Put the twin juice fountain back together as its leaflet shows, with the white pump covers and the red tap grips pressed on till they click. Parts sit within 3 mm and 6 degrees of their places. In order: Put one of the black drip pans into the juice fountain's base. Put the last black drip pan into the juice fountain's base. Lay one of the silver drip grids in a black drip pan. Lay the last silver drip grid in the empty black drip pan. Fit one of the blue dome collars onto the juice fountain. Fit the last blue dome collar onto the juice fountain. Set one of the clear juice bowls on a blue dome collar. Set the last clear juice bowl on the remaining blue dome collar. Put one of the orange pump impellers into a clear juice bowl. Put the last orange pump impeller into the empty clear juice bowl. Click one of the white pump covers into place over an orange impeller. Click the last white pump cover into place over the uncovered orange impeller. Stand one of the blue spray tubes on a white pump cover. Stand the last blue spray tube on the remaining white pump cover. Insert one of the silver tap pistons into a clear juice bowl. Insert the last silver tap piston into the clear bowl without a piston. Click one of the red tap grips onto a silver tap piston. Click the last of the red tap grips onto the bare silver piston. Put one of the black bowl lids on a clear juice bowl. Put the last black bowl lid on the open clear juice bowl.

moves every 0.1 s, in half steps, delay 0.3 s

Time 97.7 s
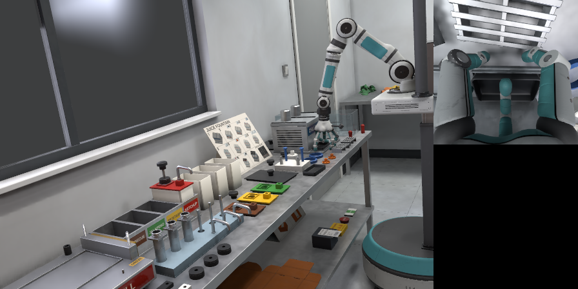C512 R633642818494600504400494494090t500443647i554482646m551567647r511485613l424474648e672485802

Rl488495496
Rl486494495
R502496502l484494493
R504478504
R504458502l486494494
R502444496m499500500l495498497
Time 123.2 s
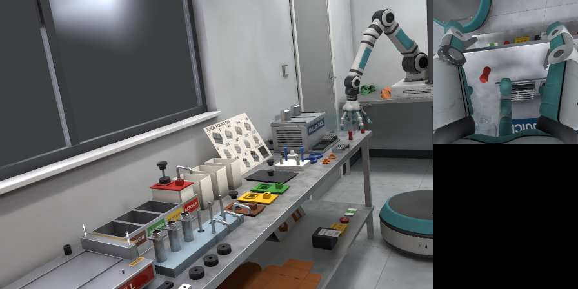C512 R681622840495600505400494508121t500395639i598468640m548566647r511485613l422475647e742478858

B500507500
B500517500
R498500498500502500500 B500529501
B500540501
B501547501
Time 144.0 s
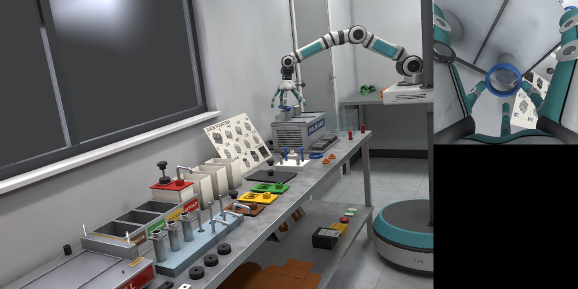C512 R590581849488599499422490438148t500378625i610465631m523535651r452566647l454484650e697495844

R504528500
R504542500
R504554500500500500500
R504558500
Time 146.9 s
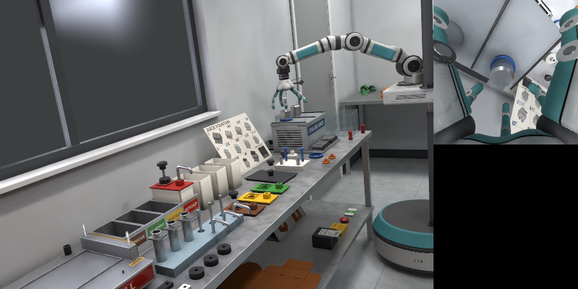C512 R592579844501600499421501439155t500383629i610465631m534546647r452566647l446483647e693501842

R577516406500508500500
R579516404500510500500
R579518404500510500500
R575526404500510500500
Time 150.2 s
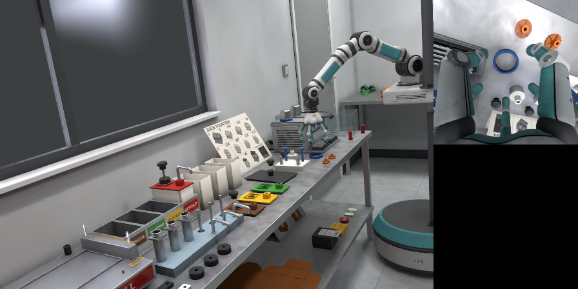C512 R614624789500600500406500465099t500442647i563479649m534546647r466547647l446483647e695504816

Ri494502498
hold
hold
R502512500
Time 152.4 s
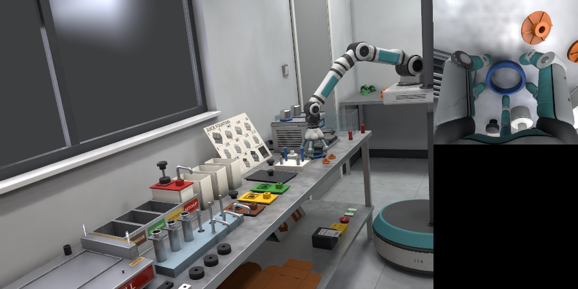C512 R614645789500600500406500465084t500450647i547485646m530540647r470541647l452484647e689517814

Rt500514495i481506493m487483492r512484493l519506493
Rt500517494i478507492m485480492r514481492l522507492
hold
hold
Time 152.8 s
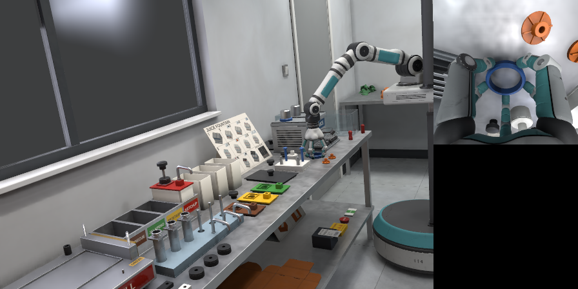C512 R614645789500600500406500465072t500456647i541486646m526535647r474535647l458486647e689517814

R502474502i479507493
R504450502
R510422504
R520406507
R540398515
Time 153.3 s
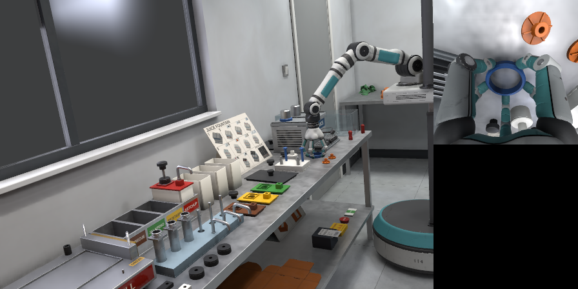C512 R614644789500600500406500465070t500458646i540487646m525535646r475535646l459487646e689516814

R561400522
R569400528
R569400532
R559400542
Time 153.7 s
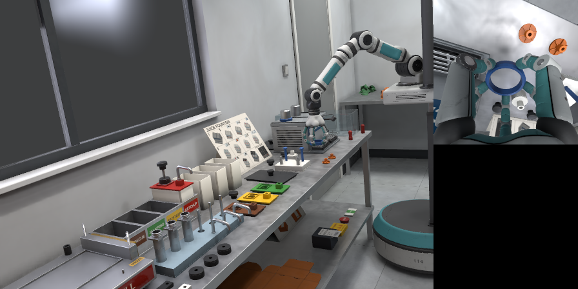C512 R618625791500600500406500465070t500458646i540487646m525535646r475535646l459487646e697500816

R548404559
R528416581
R507428598
R487444608
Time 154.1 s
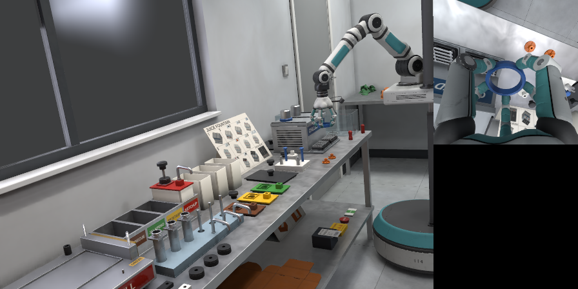C512 R632603798499600500406499465070t500458646i540487646m525535646r475535646l459487646e712481823

R473458613
R463470613
R457478613
R455482613
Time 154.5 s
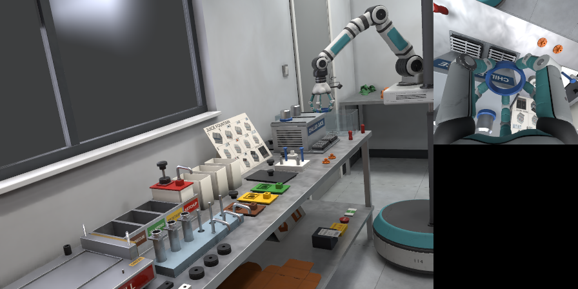C512 R634588818500600500406499465070t500458646i540487646m525535646r475535646l459487646e721473832

R453482613
R453482611
R455482611
R457482609
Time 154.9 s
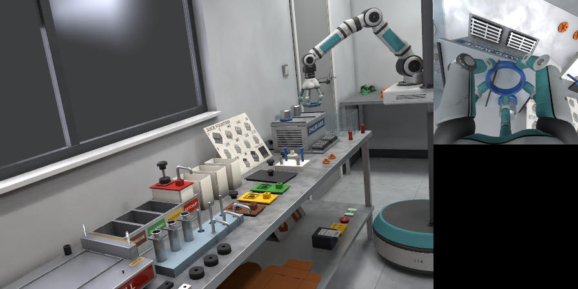C512 R625583842500600499406500465070t500458646i540487646m525535646r475535646l459487646e717475841

R459482601
R468488581
R478494557
R489508530
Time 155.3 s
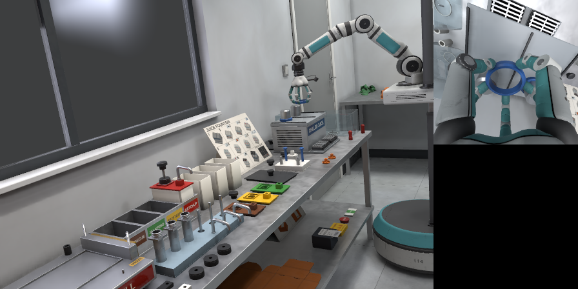C512 R614579867500600500406500465070t500458646i540487646m525535646r475535646l459487646e709482850

R498520512
R502514502m487481492r515483492l521508492
hold
R504498500
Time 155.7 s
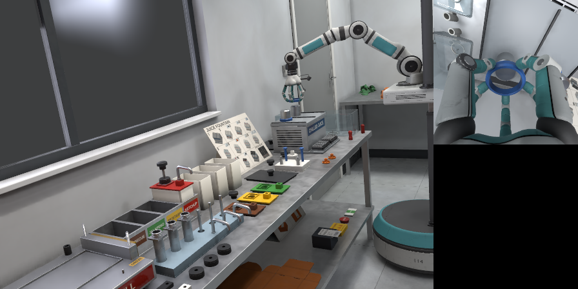C512 R608580880500600500406500465070t500458646i540487646m525535646r475535646l459487646e703489856

hold
hold
hold
hold
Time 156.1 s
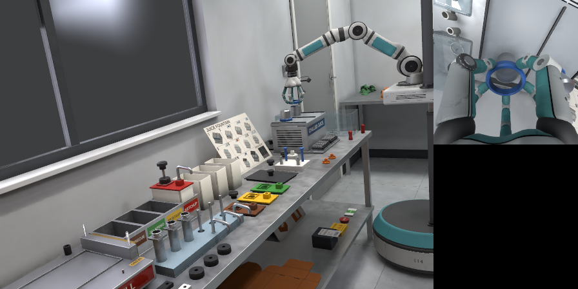C512 R608581880500600500406500465070t500458646i540487646m526534646r475535646l459487646e703489856

R502508500
R502520498
R504526498t500515495i479508492m485481492r513482492l521506492
R504528500
R504540500
R502552500
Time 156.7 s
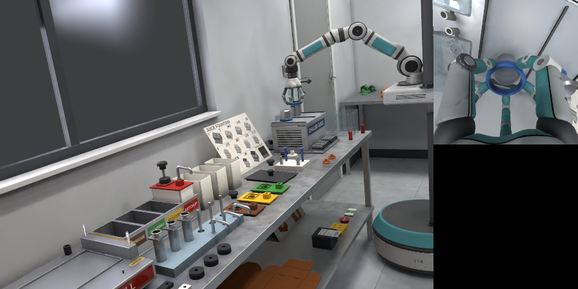C512 R608584880500600500406500465070t500458646i540487646m526534646r475535646l459487646e702490856

R502552502
R502542502
R504530500
R504518500
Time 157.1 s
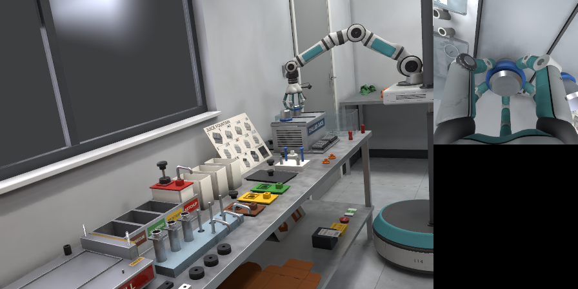C512 R608593880500600500406500465070t500458646i540487646m525535646r475535646l460487646e700493857

R504508500
hold
hold
Rt500512497i484506495m489486495r511486495l516505495
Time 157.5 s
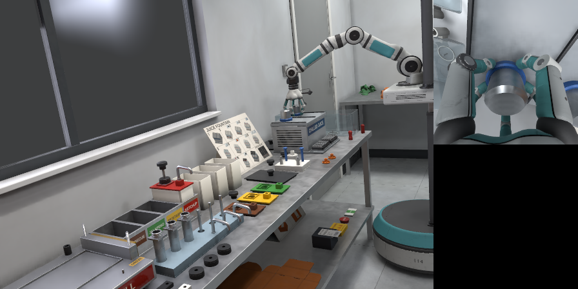C512 R608600880500600500406500465070t500458646i540487646m525535646r475535646l460487646e699495857

Rt500504499i494502499m496495499r504495499l506502499
Rt500499500i501500500m500500501r500501500l499500500
Rm501500500
Rt500499500m501500500r500501500
Ri501500500m501501500l499500500
Rt500497500i502499500m502502500r498502500l498499500
Rt500493500i507498500m504506500r496505500l493498500
Rt500492500i507498500m505507500r495506500
Rt500495500i505498500m505508500
hold
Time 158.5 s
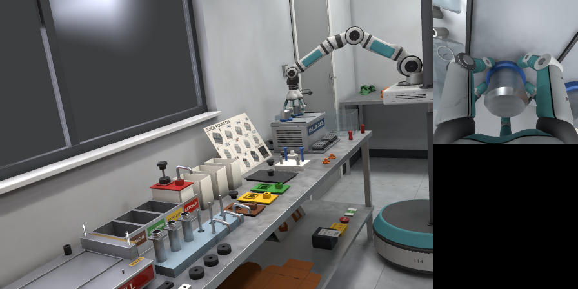C512 R608600880500600500406500465076t500454646i543486646m527537647r473537646l457486646e699495857

Rm503505500
Rr499502500
Rm501502500
hold
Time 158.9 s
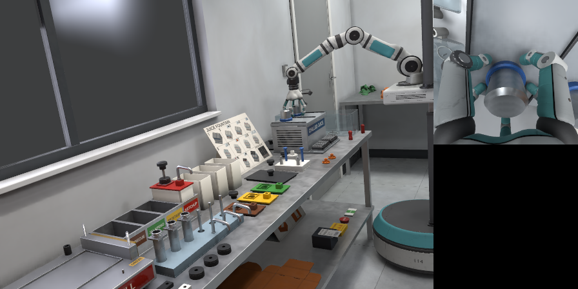C512 R608600880500600500406500465089t500448646i549484646m531543646r469542646l451484646e699495857

Rm499500501r500501501
Rm499499501r500500501
R502494500m499498501
R502478502m498498500r501499500
R502456502m498498500
R504428500
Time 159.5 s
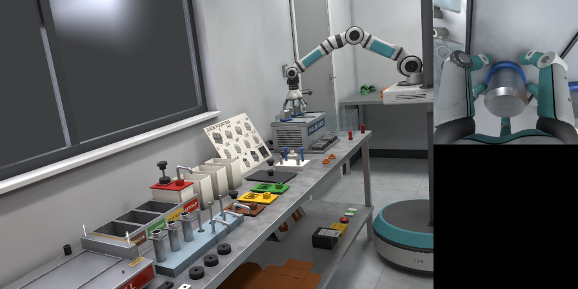C512 R608600880500600500406500465091t500448646i549484646m532545647r469543647l451484646e699495857

R506410500500502500500
R518414505498506498500m500499500
R534432511498512498500
R557462518500520500500
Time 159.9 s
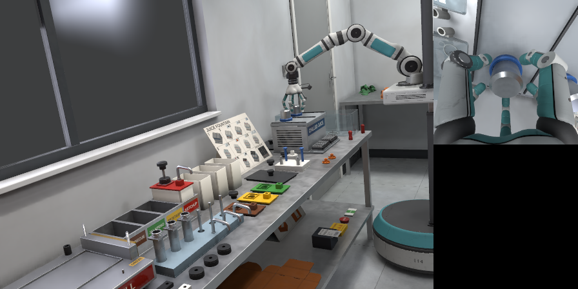C512 R608589880500600500406500465089t500448646i549484646m531543647r469543647l451484646e701492857

R575486522500526500500
R591510527500532500500
R603526531500538500500
R609536533500538500500
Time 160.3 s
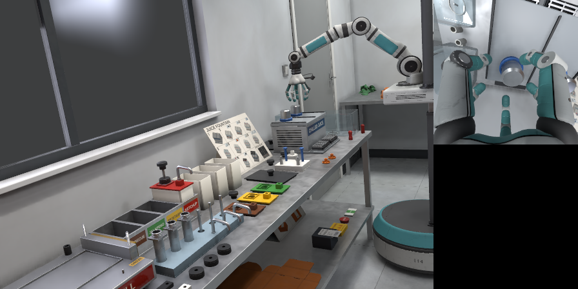C512 R617578883500600500403500476089t500448646i549484646m531542647r469543647l451484646e709484856

R609538533500538498500
R609542533500540498500
R609544531500540500500
R607544531502538500500
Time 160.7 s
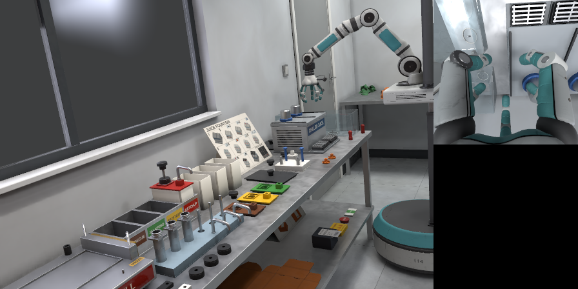C512 R639584889500600499400500504089t500448646i549484646m531542647r469543647l451484646e722474857

R605544531502538498500
R601542529500536498500
R591538527500532500500
R571528522500524500500
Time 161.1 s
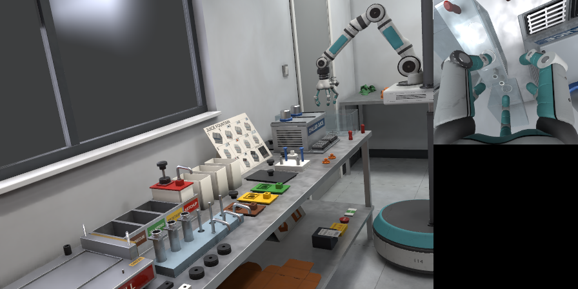C512 R662594896499600500406500533089t500448646i549484646m531542647r469543647l451484646e732469858

R546518515500516500500
R524508507
R510500500500502498500
hold
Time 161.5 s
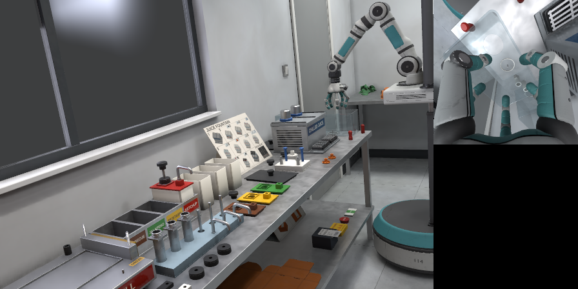C512 R679602902499600499415500553089t500448646i549484646m531542647r469543647l451484646e738467860

R500498500
Rt500486501i490503501m508511500r492510500l510503501
Rt500487502i492502503m509513501r491512501l508502503
Rt500481500i492503503m510514500r490513500l508502503
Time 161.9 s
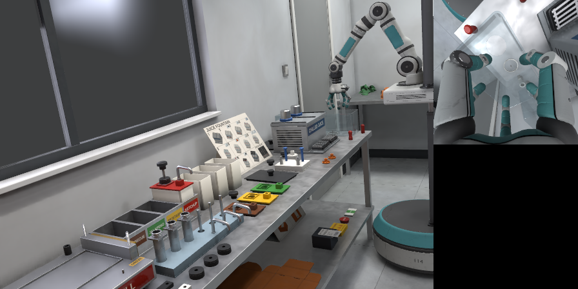C512 R681602902500600499416500555089t500448646i549484646m531542647r469543647l451484646e739467861

Rt500484499i490503501m507510500r493510500l510503501
Rt500485499i488504500m506508500r494508500l512504500
Rt500489500i487504499m505507500r495507501l513504499
Rt500491499i487504498m505506500r496506500l513504498
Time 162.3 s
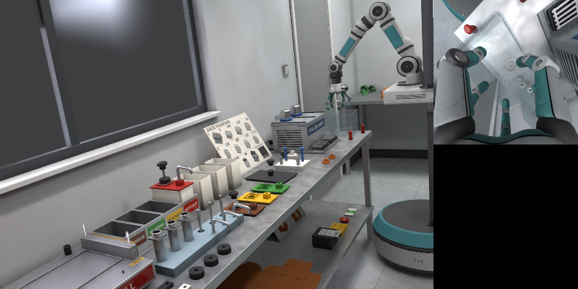C512 R681602902500600499416501554119t500432647i541486649m540555648r461554647l458486649e739467861

Rt500491499i491503498m505506499r496506500
Rt500490498m504506499r496506499
Rt500491498m504506499r496506499
Rt500491498m503505499r496506499
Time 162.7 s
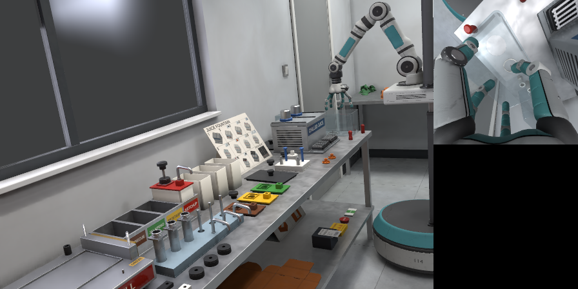C512 R681602902500600499416501554145t500416646i526491647m547564648r454563648l474491647e739467861

Rt500491497m503505499r496505499
Rt500492497m503505499r496505499
Rt500494497m503504499r497504499
hold
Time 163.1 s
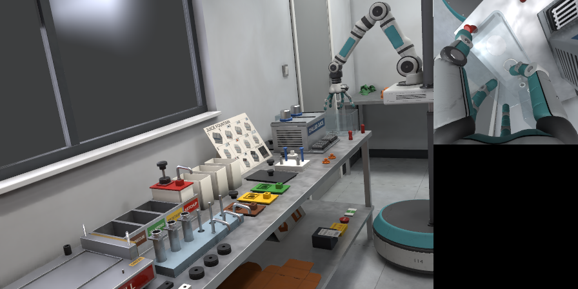C512 R681602902500600499416501554158t500405644i524492647m551570647r450570647l476492647e739467861

Rm501501500
hold
hold
R496508512
R491518526
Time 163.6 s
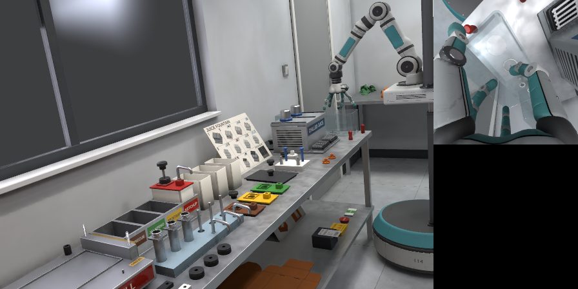C512 R681602902500600499416501554158t500398641i524492647m554575646r446575646l476492647e739467861

R489528532
R489538528
R494554516
R498566506
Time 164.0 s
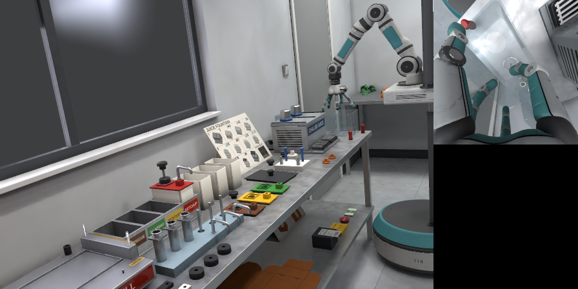C512 R679605906500600499416501554158t500398641i524492647m554575646r446575646l476492647e736468863

R502566500
R502560500
R502546500502500502500
R502530500
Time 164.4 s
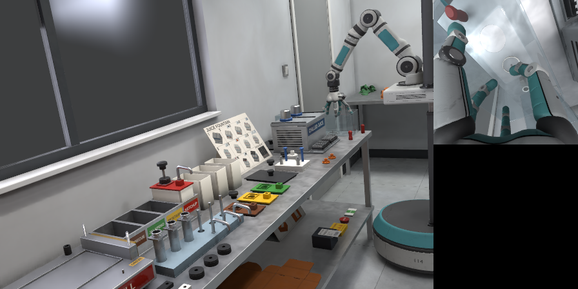C512 R678618909501600499416501554158t500398641i524492647m554575646r446575646l476492647e728474870

R502514498
hold
R502498500
hold
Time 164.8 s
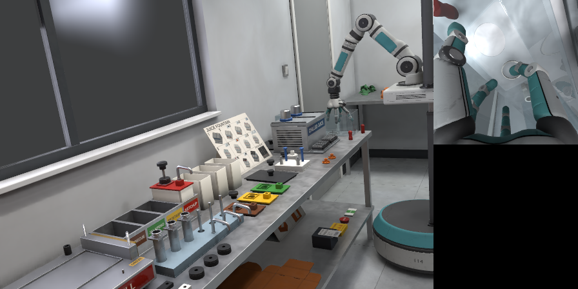C512 R678627909500600500416500554158t500398641i524492647m554575646r446575646l476492647e723479874

Rt500502501i509497500m505506496r495506496l491497499
Rt500487490i509497499m509512491r491513491
Rt500479483i509497499m509512491r490513490l491497499
Ri511496500m508512490r491512490l488496500
Ri510497501m508511490r491512489l488496501
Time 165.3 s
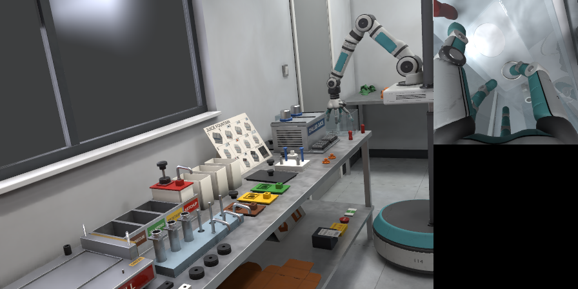C512 R678627909500600500416500554158t500398641i527491647m556577644r444577644l473491646e723480874

Rm509513489r491514488l486497501
Ri514496501m509512490l485498502
Ri514497500m509512489r493514488l484499501
Rm510513488r493515488l484500501
Ri513498500r494515489l485501500
Ri514499501m509512490r495513491l486503500
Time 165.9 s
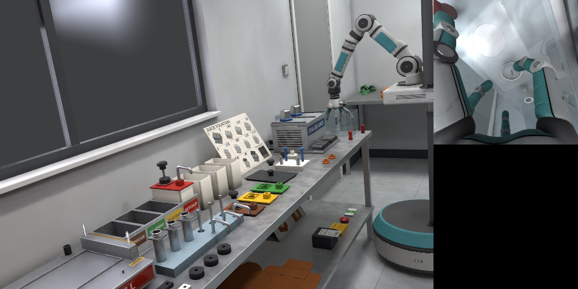C512 R678627909500600500416500554158t500387633i535488646m560583640r439583639l466488647e723480874

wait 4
R500498500
hold
hold
hold
R502476500
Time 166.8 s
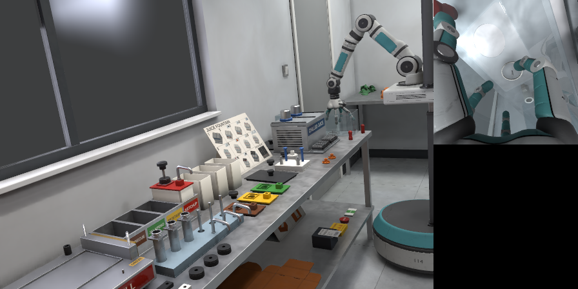C512 R677627909500600500416500555158t500387633i536488647m561584639r440584639l467490646e723480874

R502450500500496500500
R500426498500486500500
R498410496500472500500
R494408494500454500500
R490412494500440500500
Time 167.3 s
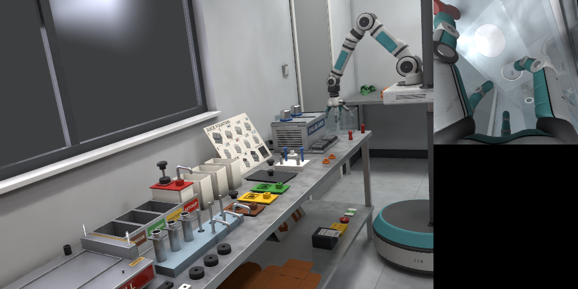C512 R677623909500600500416500554158t500388633i536489647m561584639r440584639l467490646e725477872

R488412494500434500500
R490410492500434500500
R490412490498434500500
R490414490498432500500
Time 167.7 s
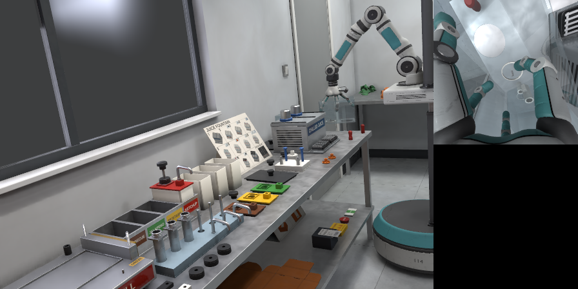C512 R676604907500600500403500523158t500388633i536489647m561584639r440584639l467490646e734470864

R486416490500432500500
R482422487500432500500
R476430483500432500500
R471436481500434500500
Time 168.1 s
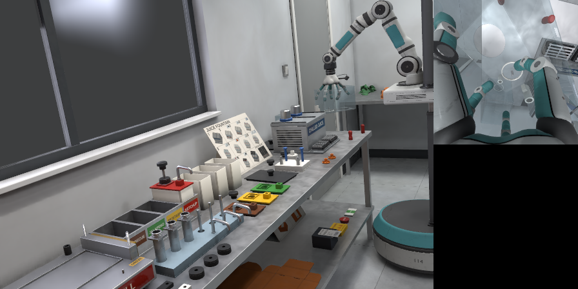C512 R673585905500600500404500472158t500388633i536489647m561584639r440584639l467490646e742465858

R467444477500434500500
R463450473500432500500
R459456471500432500500
R453464467498434502500
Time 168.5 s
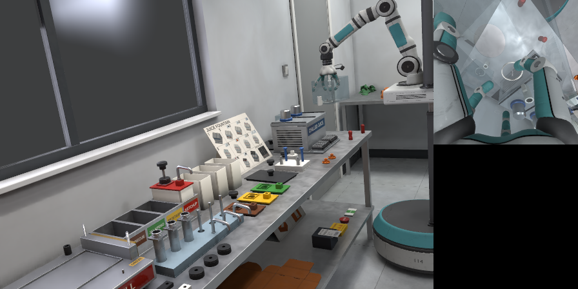C512 R667570902500600500431500428158t500388633i536489647m561584639r440584639l467490646e745463854

R447474463498434502500
R443480460500434500500
R439486456500432500500
R435492454500432502500
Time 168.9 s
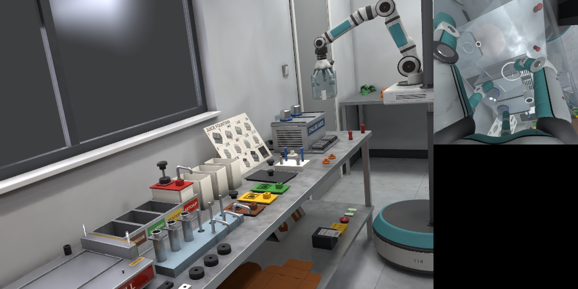C512 R658561895500600500476500403158t500388633i536489647m561584639r440584639l467490646e743463852

R433494452500434502500
R433494452500434502500
R433496452500434500500
R435496454500436500500
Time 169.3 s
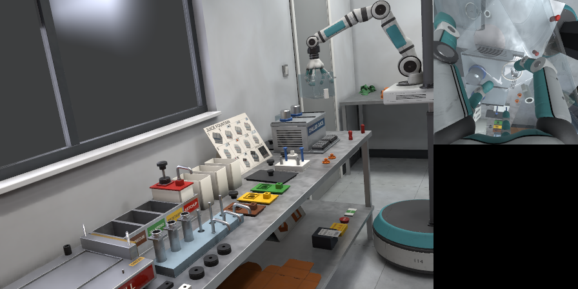C512 R644559886500600500528500404158t500388633i536489647m561584639r440584639l467490646e735466852

R447498461498448502500
R461500473498462502500
R482510487500480502500
R494518494500492502500
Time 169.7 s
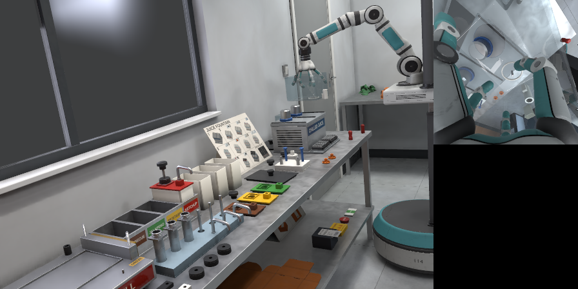C512 R628559875501600500571499430158t500388633i536489647m561584639r440584639l467490646e724472851

R502514498
hold
hold
hold
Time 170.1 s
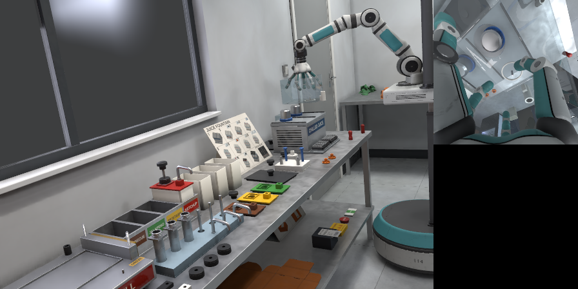C512 R622562871500600500583500445158t500388633i536489647m561584639r440584639l467490646e719474850

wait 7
R504494502
hold
hold
R504496500
hold
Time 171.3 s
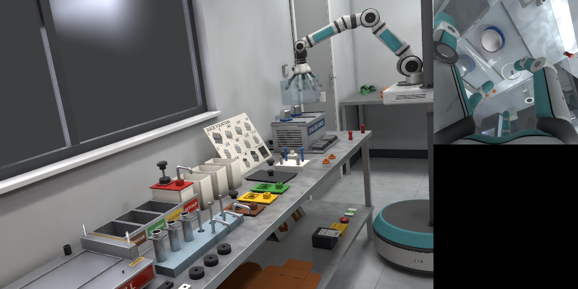C512 R622563871500600500583500445158t500388633i536489647m561584639r440584639l467490646e719474850

R504498500
R506510502500502502500
R506526502500502504500
R506542502498502504500
R506552504496502504500
R506548504496502504500
